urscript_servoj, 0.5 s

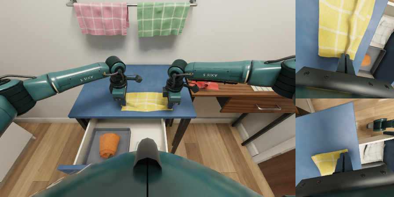R joints 85 28 -104 89 -94 74 152, 483 -110 195, 0 1 -100, -100 0 0, 2. L joints 72 28 -84 84 -105 86 146, 503 119 198, 0 -1 -100, -100 0 0, 2. Torso joints 365. Base. Head 0 48. Camera 107 0 666, 67 0 -74, 0 -100 0
servoj([1.4897, 0.4856, -1.8124, 1.5524, -1.6364, 1.2859, 2.6546]) # right
rq_move(250) # right
servoj([1.2637, 0.4882, -1.4662, 1.4680, -1.8281, 1.4998, 2.5469]) # left
rq_move(250) # left
set_torso([0.365])
set_base([0.000, 0.000, 0.0000])
set_head([-0.0016, 0.8383])

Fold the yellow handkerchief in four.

servoj([1.4908, 0.4917, -1.8157, 1.5702, -1.6525, 1.2783, 2.6704]) # right
rq_move(185) # right
servoj([1.2565, 0.4961, -1.4707, 1.4851, -1.8408, 1.4894, 2.5581]) # left
rq_move(176) # left
set_base([0.000, 0.000, -0.0001])
set_head([-0.0016, 0.8370])
